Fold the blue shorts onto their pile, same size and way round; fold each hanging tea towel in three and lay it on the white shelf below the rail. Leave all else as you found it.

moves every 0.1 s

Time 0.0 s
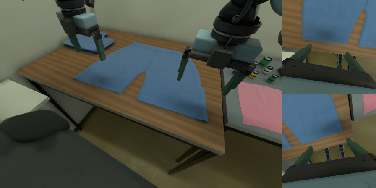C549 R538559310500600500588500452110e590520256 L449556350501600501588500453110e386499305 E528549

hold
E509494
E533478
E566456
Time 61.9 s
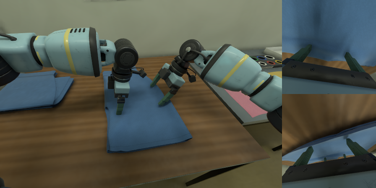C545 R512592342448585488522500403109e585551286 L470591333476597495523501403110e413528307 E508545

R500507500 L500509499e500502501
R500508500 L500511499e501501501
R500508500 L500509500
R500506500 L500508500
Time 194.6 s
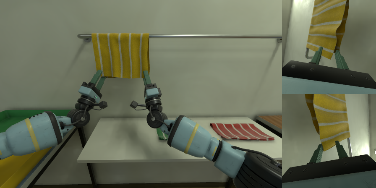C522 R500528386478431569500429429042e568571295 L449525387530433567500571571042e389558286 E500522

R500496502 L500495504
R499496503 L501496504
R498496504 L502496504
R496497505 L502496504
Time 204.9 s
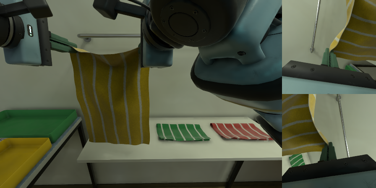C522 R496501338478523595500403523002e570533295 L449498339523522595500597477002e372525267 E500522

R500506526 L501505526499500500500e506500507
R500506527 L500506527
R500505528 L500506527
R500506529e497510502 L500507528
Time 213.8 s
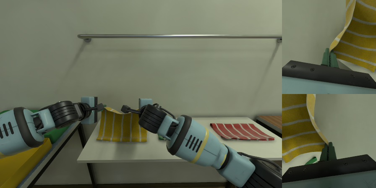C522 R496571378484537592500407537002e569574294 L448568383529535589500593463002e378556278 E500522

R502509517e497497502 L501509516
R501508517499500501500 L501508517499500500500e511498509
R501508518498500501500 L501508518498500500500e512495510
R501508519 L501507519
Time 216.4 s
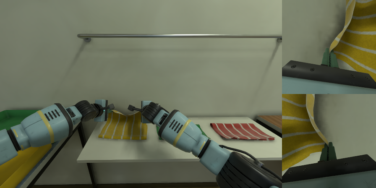C522 R498587401482547586500412548002e558571295 L450585404527546584499588452002e398558291 E500522

R500511491496500500500 L499511490496500500500
R499510489497500500500 L499510488496500500500
R499510487497500500500 L499510487496500500500
R499511486496500500500 L499510486496500500500
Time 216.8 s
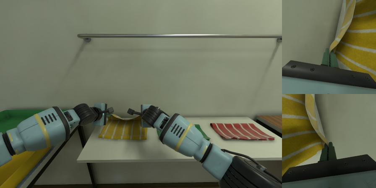C522 R497593395482552584501415553002e560574294 L450590399527551581500585447002e394559289 E500522

R499510485496500500500 L499509485497500500500e490499495
R499509486497500500500 L499509485497500500500
R499508487497500500500 L499508486497500500500
R499508487497500500500 L499508487497500500500
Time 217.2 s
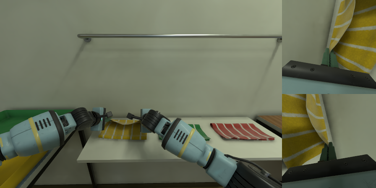C522 R497597389482556581501418557002e563577293 L449594393527555579500582443002e390559286 E500522

R499507487497500500500e506502499 L499507487497500500500
R499507487 L499506486
R499506486498500500500 L498506486498500500500
R498507485497500500500 L499507486497500500500
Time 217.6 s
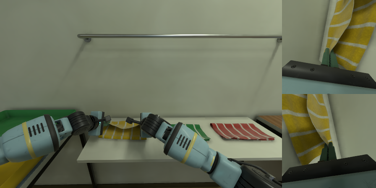C522 R496600383482558579501420560002e566580292 L449597387527557577500580440002e386560284 E500522

R498507485497500500500 L499506485
R499506486498500500500 L499506485498501500500
R499506486498500500500 L499506486498501500500
R499506487498500500500 L499505487498500500500
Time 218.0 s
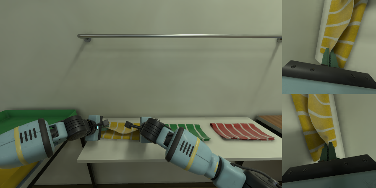C522 R496602377482561577501422562002e568582291 L448600380527560575499578438002e383561281 E500522

R498505488498500500500 L499504488498500500500
R499504490 L499504490498500500500
R499503492499500499500 L499504491
R500502494 L500502494499500500500
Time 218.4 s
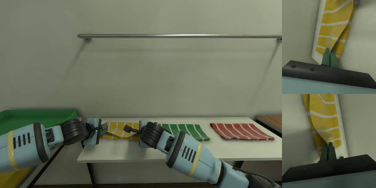C522 R495604372482563576501423564002e569584290 L448602376527562574499577436002e380562279 E500522

R500501496499500500500 L500501497
hold
L499500499
hold
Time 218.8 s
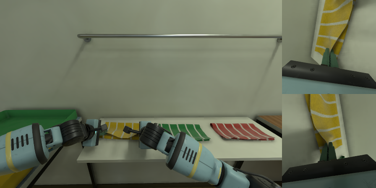C522 R495605371482563575501424564002e569584290 L448602375527562574499577436002e380562279 E500522

L500500500
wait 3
L501500500
hold
hold
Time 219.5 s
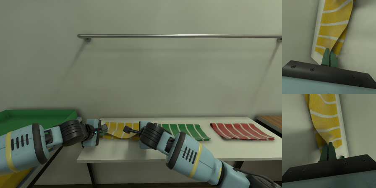C522 R495604371482563575501423564002e569584290 L448602375527562574499577436002e380562279 E500522

hold
R500499501500500500515 L500499500500500500515
R500498501500500500522 L500498501500500500522
R500497502 L500497502
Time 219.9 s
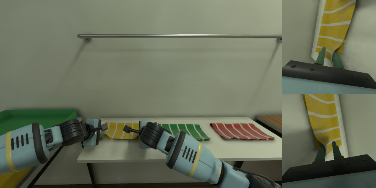C522 R495604371482563575501423564024e569584290 L448601375527562574499577436024e380562279 E500522

L500497502
R500498500
L500498499
R500498498 L500498497
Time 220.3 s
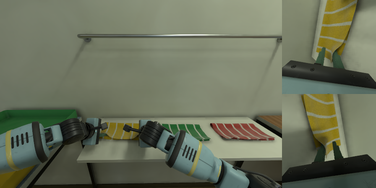C522 R495603371482563575501423564024e569583290 L448600375527562574499577436024e380561279 E500522

R500498495 L500497496
R500497493501500500500 L500497493
R500496491 L500496491501500500500
R500494489501500500500 L500495489502500500500
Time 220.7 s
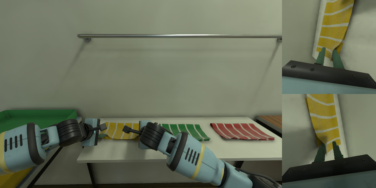C522 R495601368482562576501423563024e570584290 L448599372527561574499577437024e378561278 E500522

R500493488501500500500 L500493488e493496494
R500493488501500500500 L500492488501500500500e493495494
R500492487502500500505 L500491487502500500505e493496494
R500488485504500500500 L500489485504500500500
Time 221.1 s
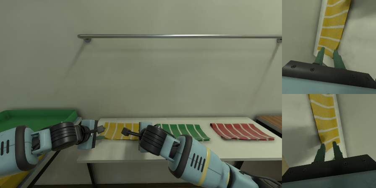C522 R495598362482560578501421561029e573585289 L448595366527559576500579439029e375560275 E500522

R500483484506500500510 L501484484506500500506
R501479482508500500500 L501479483507500500500
R502476482509500500505e509496500 L502474482509500500505
R502473484509500500500 L502472484510500500500
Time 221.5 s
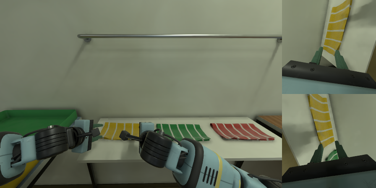C522 R496588354482550585501414551040e576584288 L449585358527549583499586449040e370559270 E500522

R502472486509500499508 L502473486509500500508
R504473489507500500500 L502473489507500500500
R505473491506500500508 L501473492506500500508
R507470493506500500500 L501471493506500500500
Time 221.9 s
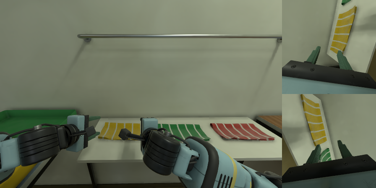C522 R497575350482540590500409541056e578581289 L449573353527540588500591459056e368557267 E500522

R509469493505500500508 L501469493505500500508e496488497
R511468493505500500500 L501467493505500500500e496486497
R512466493506500500507 L501466493505500500507
R512466493505500500500 L501467494505500500500
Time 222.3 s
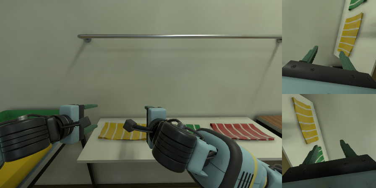C522 R502561347482533593500406534071e582576290 L449558350527533591500594466071e366552266 E500522

R513466493504501500508 L501466494505500500508
R514467494504500500500e510482502 L501467494505500500500
R514468494505500500508 L501468495504500500508
R514469495505500500500 L501469496504500500500
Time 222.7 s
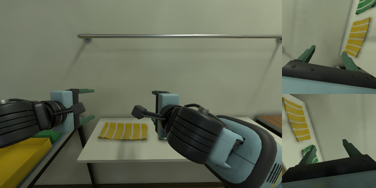C522 R508548344482527595501404528087e586569291 L450545348527527592500596472087e366548266 E500522

R512471495504500500508 L501471496504500500508e501486500
R512474496503500500500 L501474496503500500500
R511477496502500500507 L500476497503500500507
R509480497502500500500 L500480498
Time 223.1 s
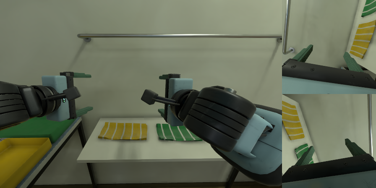C522 R513535342482522596501403523102e589563291 L450532346527522594500597477102e367542266 E500522

R507484498502500500508 L500484498502500500508
R505488499 L500489499
R504493499501500500500 L500493499501500500500
hold
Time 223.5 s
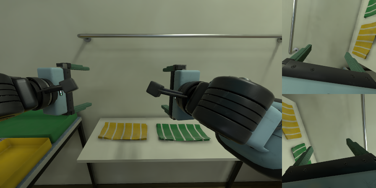C522 R516531341482521596500402521110e590561291 L450528345527520594499598479110e367541266 E500522

hold
hold
hold
hold
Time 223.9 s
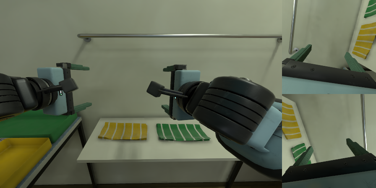C522 R516531342482520596500402521110e591561291 L450528345527520594500598479110e367541266 E500522

hold
hold
hold
hold
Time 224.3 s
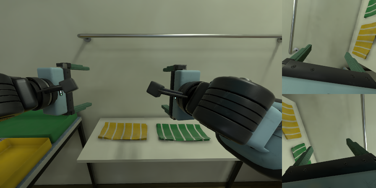C522 R516531342482521596500402521110e591561291 L450528345527520594500598479110e367541266 E500522

done
